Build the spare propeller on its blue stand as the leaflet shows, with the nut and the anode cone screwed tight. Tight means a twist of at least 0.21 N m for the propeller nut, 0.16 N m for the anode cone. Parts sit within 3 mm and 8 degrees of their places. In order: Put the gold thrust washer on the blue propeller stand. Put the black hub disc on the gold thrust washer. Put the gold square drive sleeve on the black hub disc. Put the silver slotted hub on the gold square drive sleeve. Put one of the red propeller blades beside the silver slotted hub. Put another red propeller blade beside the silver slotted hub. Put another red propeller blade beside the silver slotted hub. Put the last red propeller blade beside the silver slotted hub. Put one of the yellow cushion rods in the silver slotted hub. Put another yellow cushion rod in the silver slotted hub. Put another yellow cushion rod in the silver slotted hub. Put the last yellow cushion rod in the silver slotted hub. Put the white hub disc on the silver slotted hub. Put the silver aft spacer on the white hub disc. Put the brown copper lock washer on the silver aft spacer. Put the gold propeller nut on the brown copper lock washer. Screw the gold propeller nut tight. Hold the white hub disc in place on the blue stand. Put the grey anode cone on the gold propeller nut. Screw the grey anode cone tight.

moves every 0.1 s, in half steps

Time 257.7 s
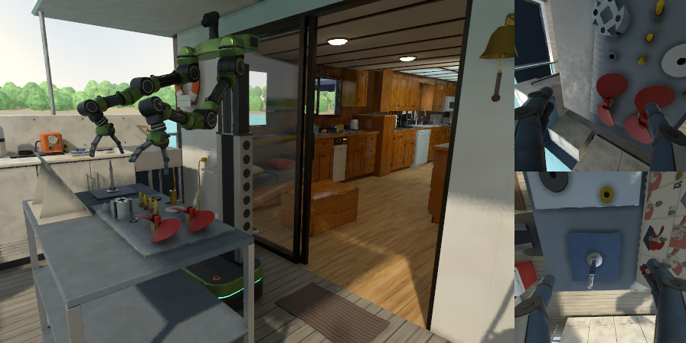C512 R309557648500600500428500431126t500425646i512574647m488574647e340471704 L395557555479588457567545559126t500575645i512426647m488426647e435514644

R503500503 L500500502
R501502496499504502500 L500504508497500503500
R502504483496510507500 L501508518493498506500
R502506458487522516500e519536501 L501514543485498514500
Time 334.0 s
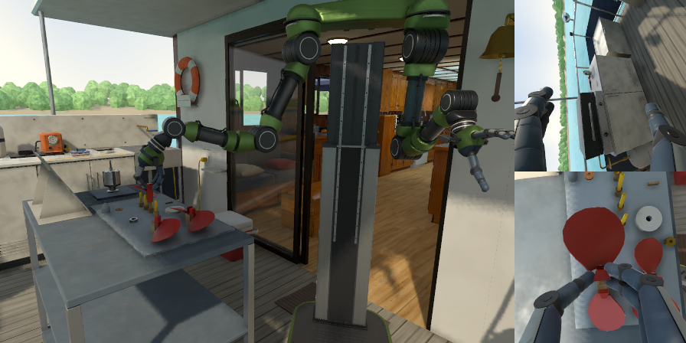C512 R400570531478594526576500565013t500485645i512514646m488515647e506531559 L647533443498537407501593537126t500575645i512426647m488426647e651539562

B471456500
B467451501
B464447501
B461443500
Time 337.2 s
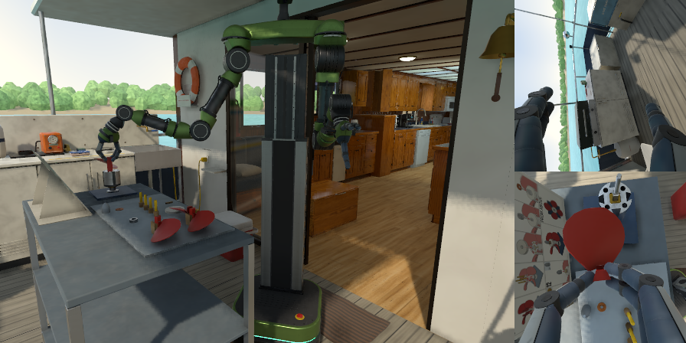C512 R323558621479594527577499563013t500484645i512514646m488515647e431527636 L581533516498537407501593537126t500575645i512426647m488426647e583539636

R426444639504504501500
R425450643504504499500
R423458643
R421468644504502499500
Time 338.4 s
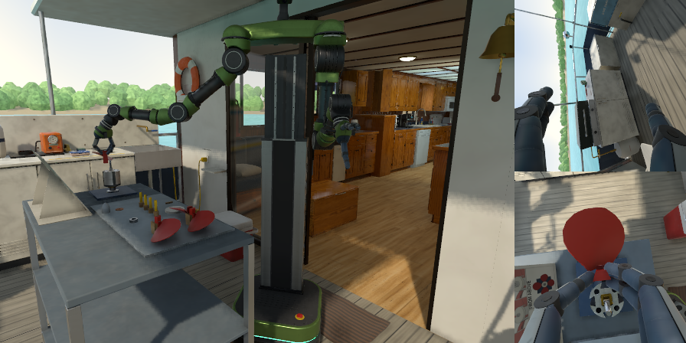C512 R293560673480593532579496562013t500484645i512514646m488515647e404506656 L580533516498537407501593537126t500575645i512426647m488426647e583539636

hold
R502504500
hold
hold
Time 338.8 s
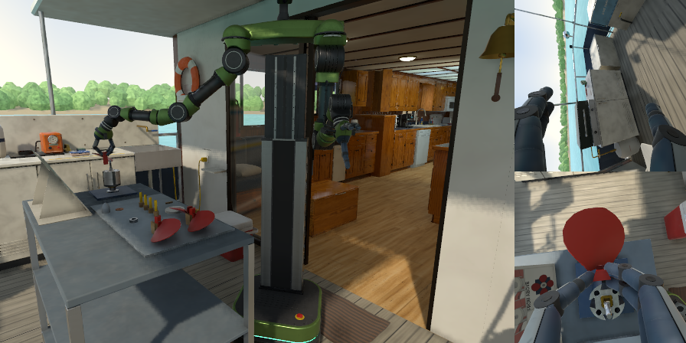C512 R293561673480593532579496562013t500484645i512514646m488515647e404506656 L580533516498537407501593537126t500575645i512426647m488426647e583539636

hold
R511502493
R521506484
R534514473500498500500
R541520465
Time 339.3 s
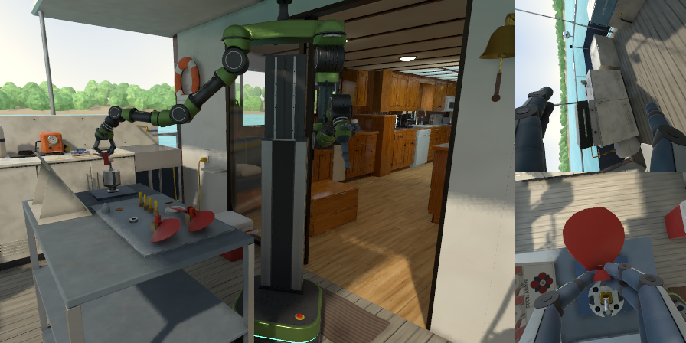C512 R295561671480593531578496562013t500484645i512514646m488515647e406509655 L580533516498537407501593537126t500575645i512426647m488426647e583539636

R537518468
R529514476
R517508487
hold
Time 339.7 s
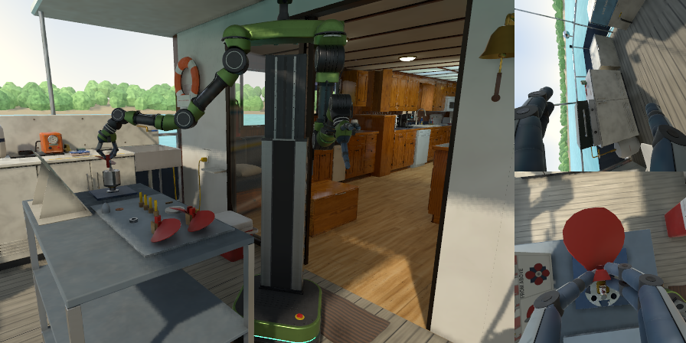C512 R300564667480593531578496562013t500484645i512514646m488515647e411514653 L581533516498537407501593537126t500575645i512426647m488426647e583539636

hold
hold
hold
R502504500502502501500
R500508500i500490496m500488495
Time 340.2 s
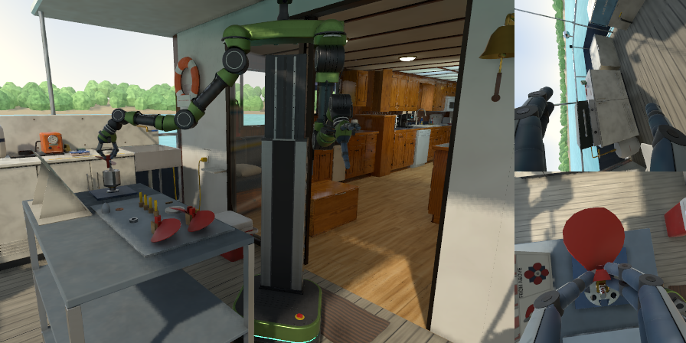C512 R300564666480593532578496562013t500484645i512514646m488515647e412515653 L581533516498537407501593537126t500575645i512426647m488426647e583539636

R500512500502502501500
R500514502
R502514501
R502514501
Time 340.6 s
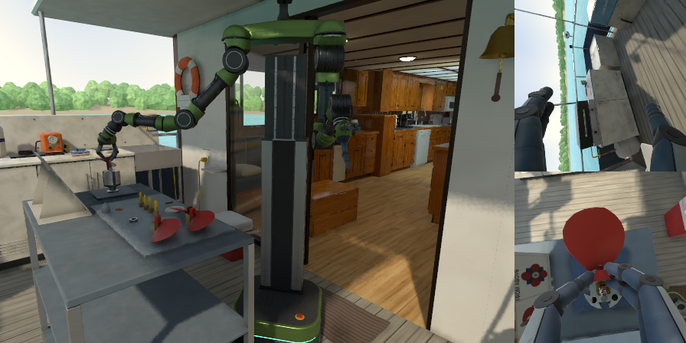C512 R300567666480592533579496561013t500484645i512514646m488515646e412515653 L580533516498537407501593537126t500575645i512426647m488426647e583539636

R502514501
R502514501
R502514501
R502514500
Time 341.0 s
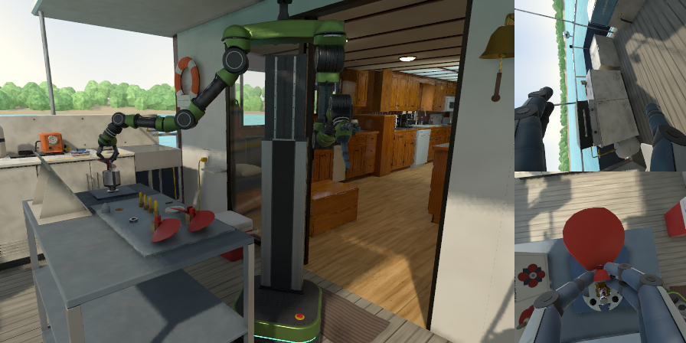C512 R300569666480592533579496561013t500484645i512514646m488515646e412515653 L581533516498537407501593537126t500575645i512426647m488426647e583539636

R502514500
R502514500
R502514500
R502514500
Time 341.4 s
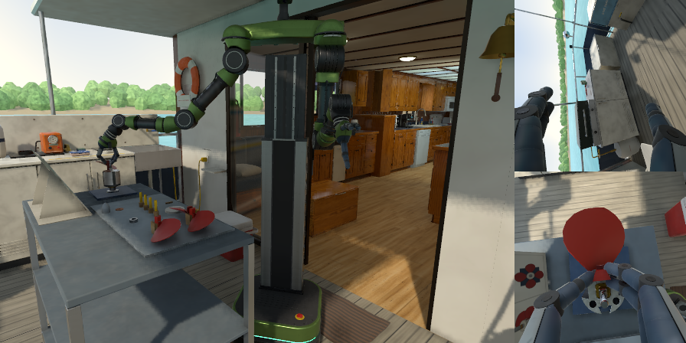C512 R300571666480592533579496561013t500484645i512514646m488515646e412515653 L581533516498537407501593537126t500575645i512426647m488426647e583539636

R502514501
R502514501
R502514501
R502514500
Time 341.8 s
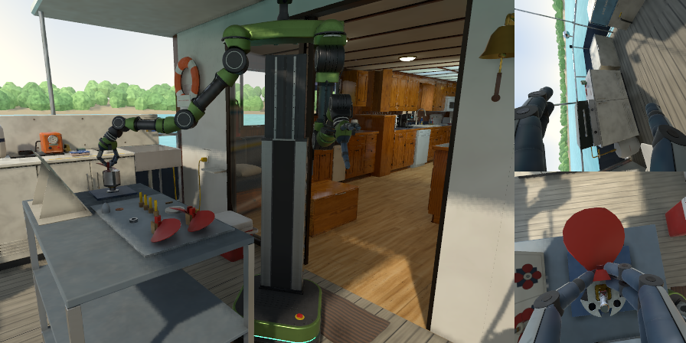C512 R300574666480592533579496561013t500484645i512514646m488515646e412515653 L581533516498537407501593537126t500575645i512426647m488426647e583539636

R502514500
R502514500
R502514501
R502514501
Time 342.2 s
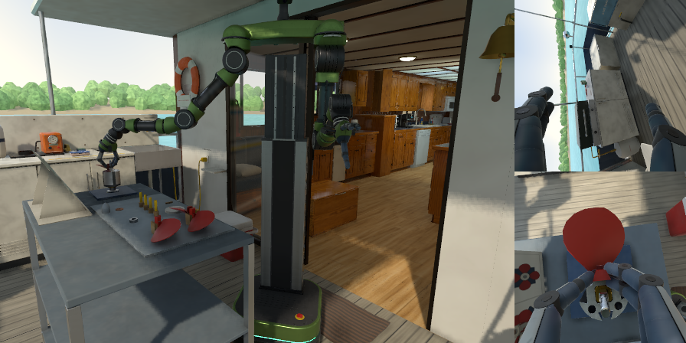C512 R300576666480592533579496561013t500484645i512514646m488515646e411514653 L581533516498537407501593537126t500575645i512426647m488426647e583539636

R502514501
R500512500
R500510500
hold
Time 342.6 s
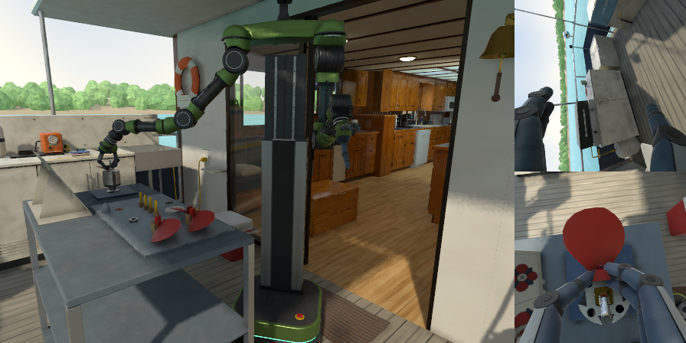C512 R300578666480592533579496561013t500484645i512514646m488515646e411514653 L581533516498537407501593537126t500575645i512426647m488426647e583539636

hold
hold
Rt500508498i500492497m500491497
Rt500503499i500497499m500497499
Rt500499500i500501500m500501500
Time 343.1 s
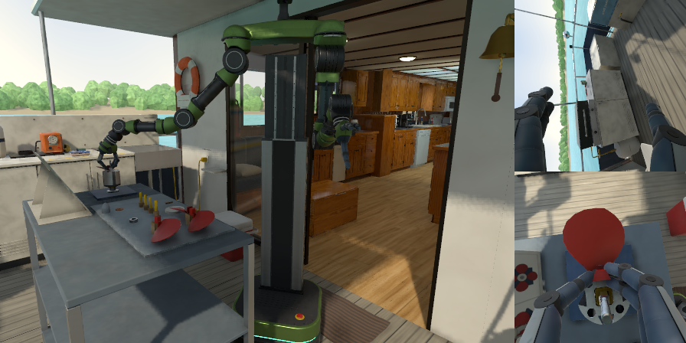C512 R300578666480592533579496561014t500484645i512514646m488515646e411514653 L581533516498537407501593537126t500575645i512426647m488426647e583539636

Rt500498500i500502500m500502500
Rt500497500i500504500m500504500
Rt500496500i500504500m500505500
Rt500495500i500505500m500508500
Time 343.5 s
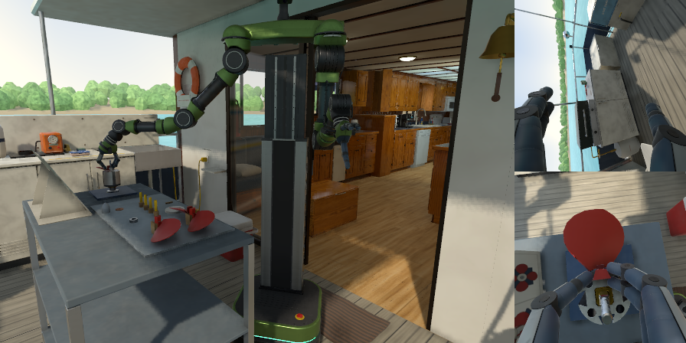C512 R300578666480592533579496561021t500480646i512518646m488518646e411514653 L581533516498537407501593537126t500575645i512426647m488426647e583539636

Rm500507500
R502500501i500503500
Rm500501500
R502498501
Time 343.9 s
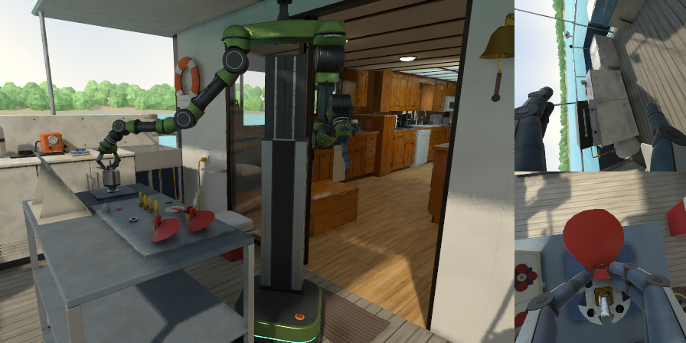C512 R300578666480592533579496561028t500477646i512522646m488523646e411514653 L581533516498537407501593537126t500575645i512426647m488426647e583539636

R502490501m500499500
R502476501
R502450500
R502430500
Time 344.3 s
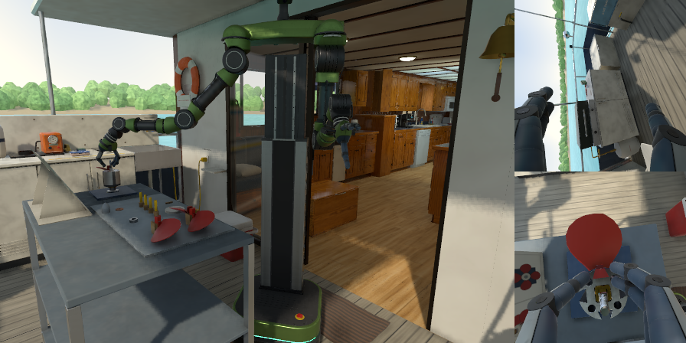C512 R300573666479592533579496562028t500477646i512522646m488523646e412515653 L580533516498537407501593537126t500575645i512426647m488426647e583539636

R502428500
R502442500
R500466502
R500484502
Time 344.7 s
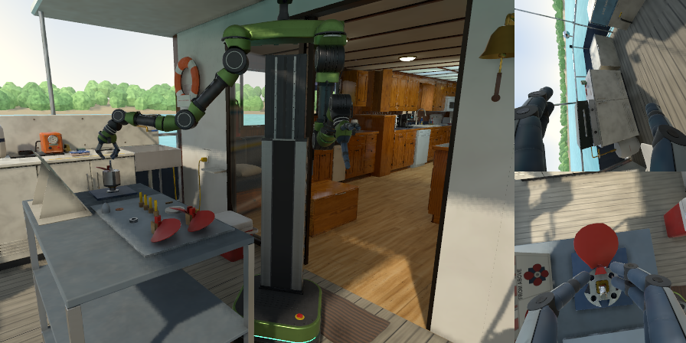C512 R300564666479592533579496562028t500477646i512522646m488522646e412515653 L581533516498537407501593537126t500575645i512426647m488426647e583539636

hold
hold
hold
R497506497500494500500
R492514494500484500500
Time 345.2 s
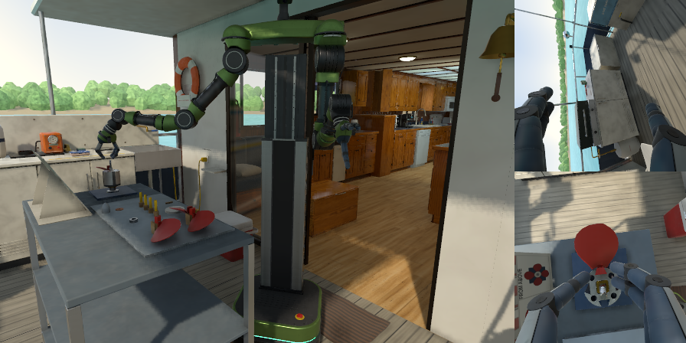C512 R300564666479592533578496562028t500477646i512522646m488522646e412515653 L581533516498537407501593537126t500575645i512426647m488426647e583539636

R483526490500472500500
R478534487500462500500
R478538487500462500500
R483538490500468500500
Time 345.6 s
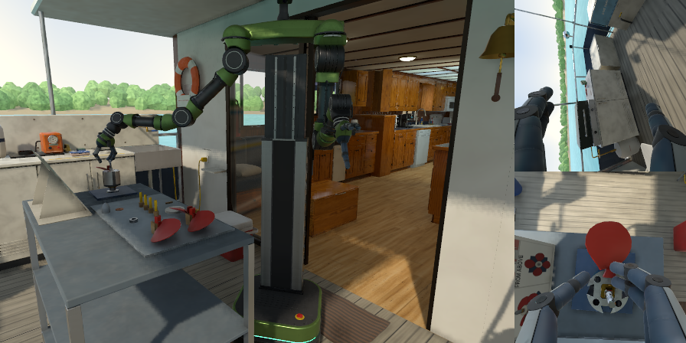C512 R296570664474592528564495576028t500477646i512522646m488522646e409512654 L581533516498537407501593537126t500575645i512426647m488426647e583539636

R490534494498480500500
R498534499
R500532500
R502532500
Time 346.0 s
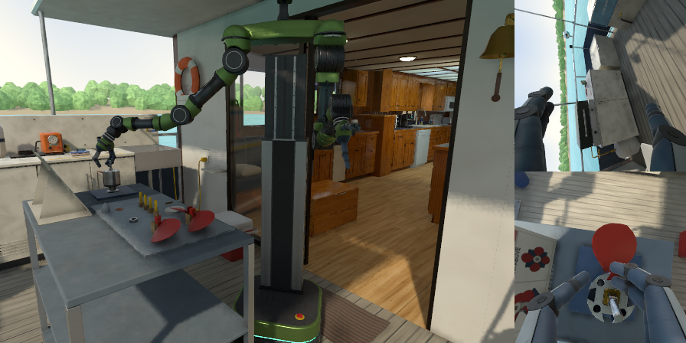C512 R295575663472592526559496580028t500477646i512522646m488522646e406509655 L581533516498537407501593537126t500575645i512426647m488426647e583539636

R502528501
R502522500
hold
hold
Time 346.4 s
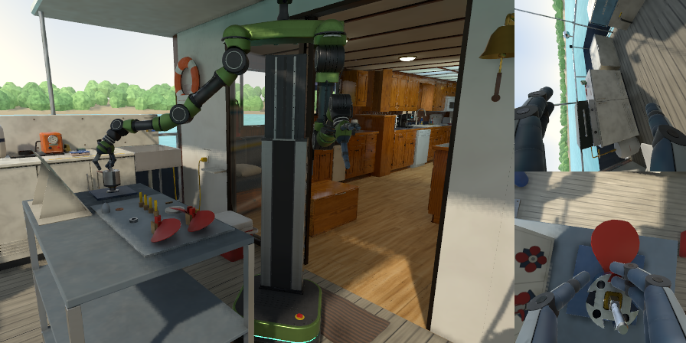C512 R295578663472592526559496580028t500477646i512522646m488523646e406508655 L581533516498537407501593537126t500575645i512426647m488426647e583539636

hold
Rm500499501
hold
hold
R500490502
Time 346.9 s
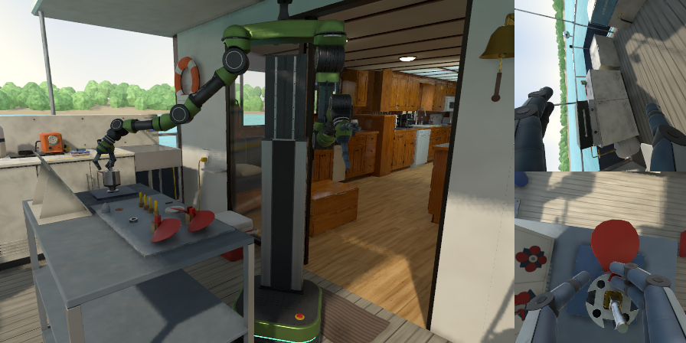C512 R295578663472592526559496580028t500477646i512522646m488522647e406508655 L581533516498537407501593537126t500575645i512426647m488426647e583539636

R500474502
R500446502
R500426502
R502428501
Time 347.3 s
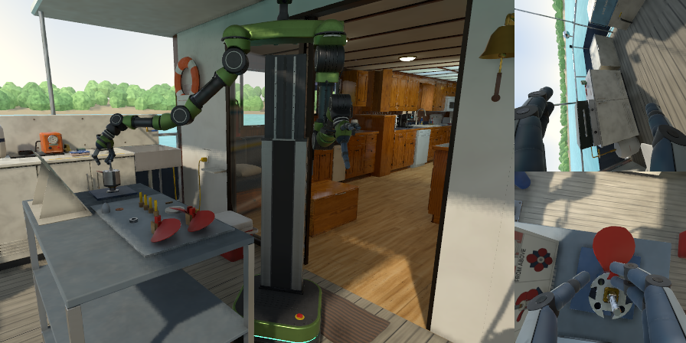C512 R295570663472592526559496580028t500477646i512522646m488522647e407510655 L580533516498537407501593537126t500575645i512426647m488426647e583539636

R502446501
R502470501
hold
hold
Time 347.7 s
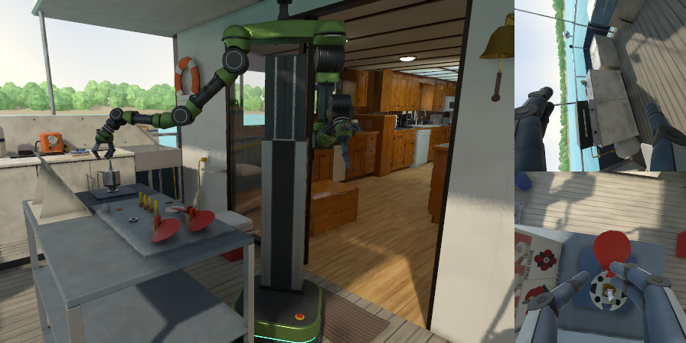C512 R295564663472592526559496580028t500477646i512522646m488522647e407510655 L580533516498537407501593537126t500575645i512426647m488426647e583539636

hold
R502498500
hold
R502492500
R502480500
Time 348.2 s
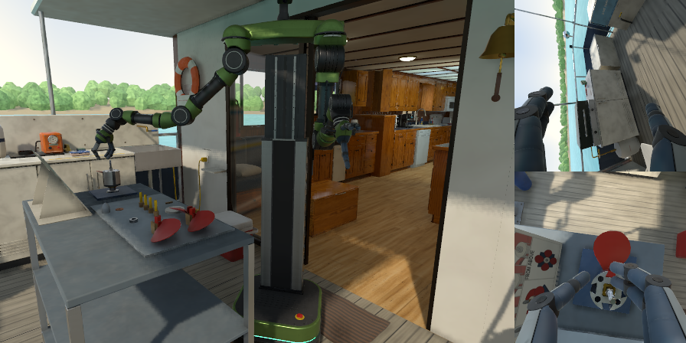C512 R295564663472592526559496580028t500477646i512522646m488522647e407510655 L581533516498537407501593537126t500575645i512426647m488426647e583539636

R502462501
R502442501
R502436501
R502446501
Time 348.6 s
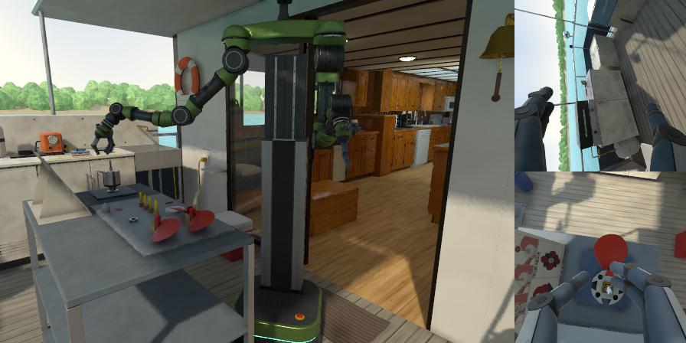C512 R295556663472592526559496580028t500477646i512522646m488522647e407510655 L581533516498537407501593537126t500575645i512426647m488426647e583539636

R502466500
R502484500
hold
hold
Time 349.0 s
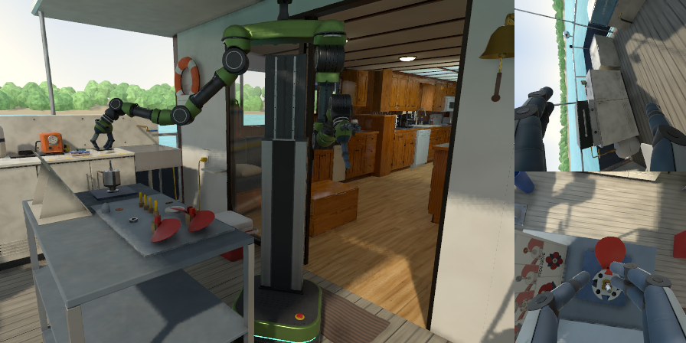C512 R295552663472592526559496580028t500477646i512522646m488522647e407510655 L581533516498537407501593537126t500575645i512426647m488426647e583539636

hold
R502500501 B501502500
B506509500
B513518500
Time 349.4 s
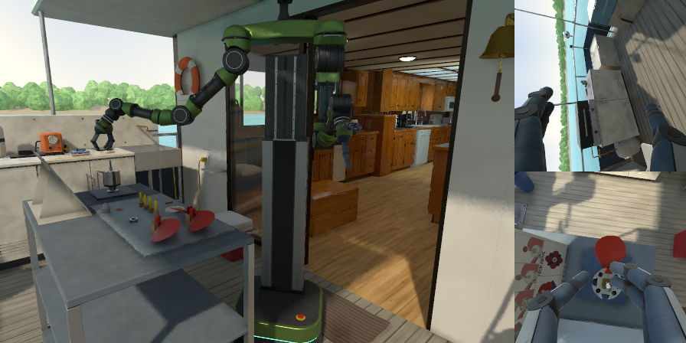C512 R296552662472593525559496580028t500477646i512522646m488522647e408510654 L582532515499536407501593536126t500575645i512426647m488426647e584539635

B520528499
B525537499
B530545499
B534550499
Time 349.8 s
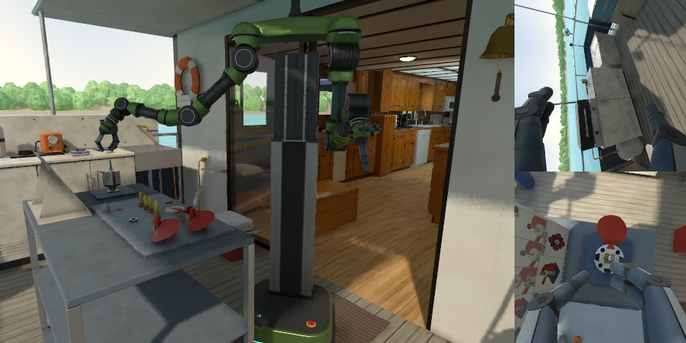C512 R310552648472592526560496580028t500477646i512522646m488522647e419510641 L595533500498537407501593537126t500575645i512426647m488426647e595539622

B537554499
B539557499
B540558499
B539557499
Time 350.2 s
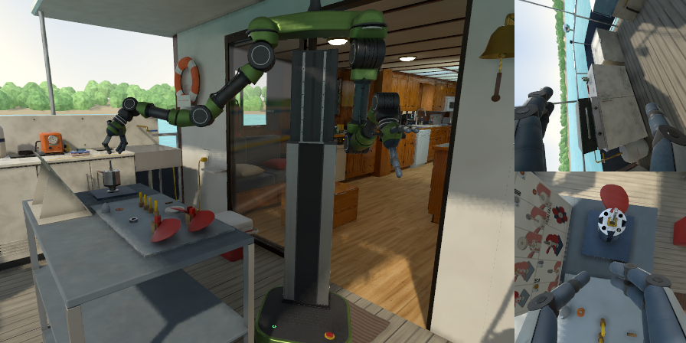C512 R329552628472592526560496580028t500477646i512522646m488522647e438510621 L613533478498537407501593537126t500575645i512426647m488426647e614539601

B537554500
B534550500
B529543499
B524536499
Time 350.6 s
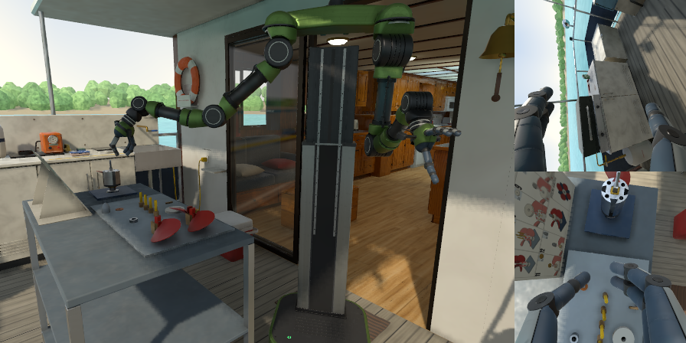C512 R345551610472592526560496580028t500477646i512522646m488522647e455510603 L629533460498537407501593537126t500575645i512426647m488426647e631539583

B518527499
B512517500
B505507500
hold
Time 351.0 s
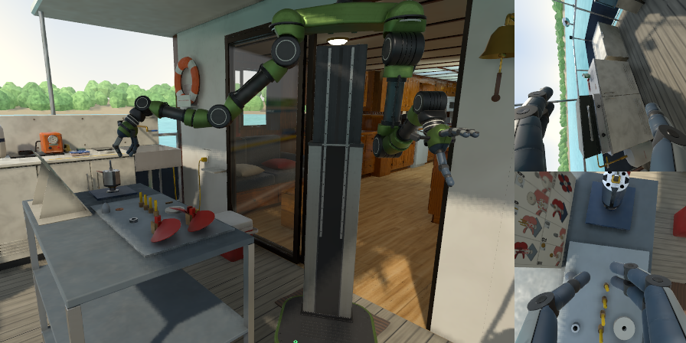C512 R350551604472592526560496580028t500477646i512522646m488522647e461510595 L634533454498537407501593537126t500575645i512426647m488426647e637539575

hold
hold
hold
hold
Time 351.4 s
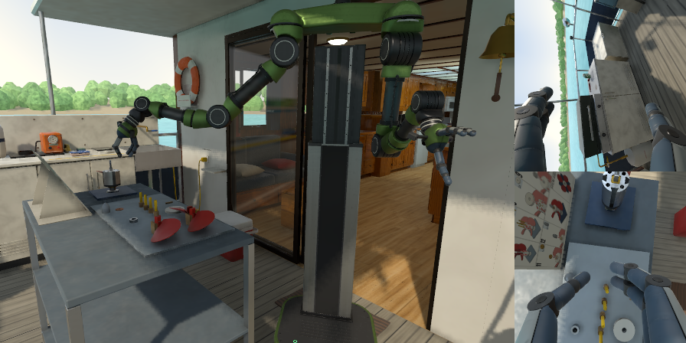C512 R349552605472592526560496580028t500477646i512522646m488522647e461510596 L633533456498537407501593537126t500575645i512426647m488426647e637539576

hold
hold
hold
hold
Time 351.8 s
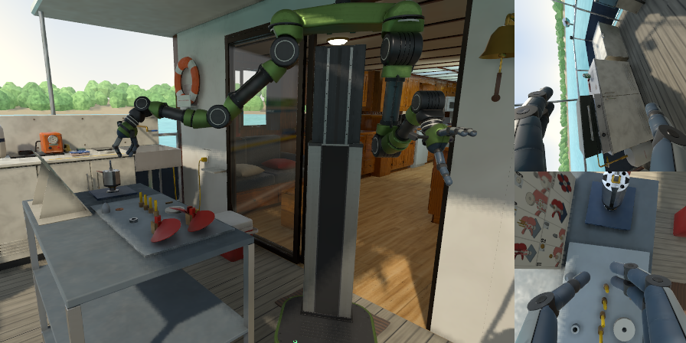C512 R349552605472592526560496580028t500477646i512522646m488522647e461510596 L633533455498537407501593537126t500575645i512426647m488426647e637539575

hold
hold
R513496493498502499500
R527494483497504495500
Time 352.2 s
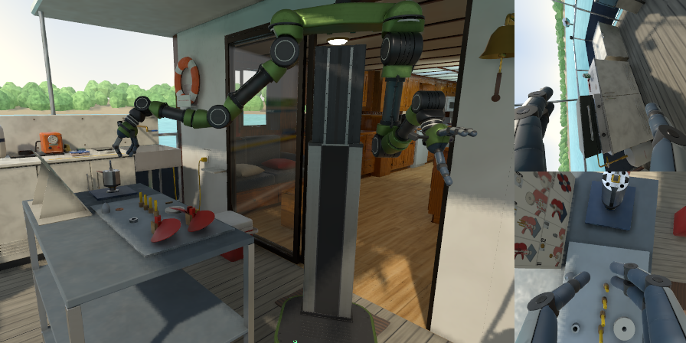C512 R350551605472593526560496580028t500477646i512522646m488522647e461510596 L634533455498537407501593537126t500575645i512426647m488426647e637539575

R556500461491508490500
R584508440486512487500
R608520421481516482500
R622528411481518480500
